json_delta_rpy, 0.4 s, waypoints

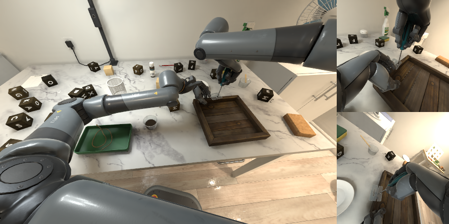R 618 -137 131, 0 0 -100, 14 -99 0, 1, tips 24 36 122, 25 62 126, 6 46 119, -14 43 56. L 561 -74 65, -14 -71 -69, -98 22 -3, 34, tips 17 -22 124, 26 -72 125, 6 -72 124, -15 -72 121. Base. Head 13 50. Camera 123 17 441, 63 14 -76, 22 -98 0

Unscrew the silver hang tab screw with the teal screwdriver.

{"right": {"position": {"x": -1.2, "y": 1.8, "z": -8.1}, "rotation": {"roll": -0.6, "pitch": 0.4, "yaw": 8.1}, "grip": 0.01, "thumb": {"thumb_x": -2.0, "thumb_y": 9.1, "thumb_z": -3.0}, "index": {"index_x": -1.0, "index_y": -13.1, "index_z": -4.0}, "middle": {"middle_x": 0.0, "middle_y": 2.0, "middle_z": 1.1}, "ring": {"ring_x": 0.1, "ring_y": 0.0, "ring_z": -0.1}}, "left": {"position": {"x": 0.3, "y": 0.2, "z": -11.2}, "rotation": {"roll": 0.2, "pitch": 1.6, "yaw": 0.2}, "grip": 0.36, "thumb": {"thumb_x": 0.3, "thumb_y": 0.7, "thumb_z": 0.2}, "index": {"index_x": 0.2, "index_y": 0.1, "index_z": 0.0}, "ring": {"ring_x": -0.1, "ring_y": -5.0, "ring_z": 1.8}}, "base": {"forward": 0.0, "left": 0.1, "turn_left": 0.0}}
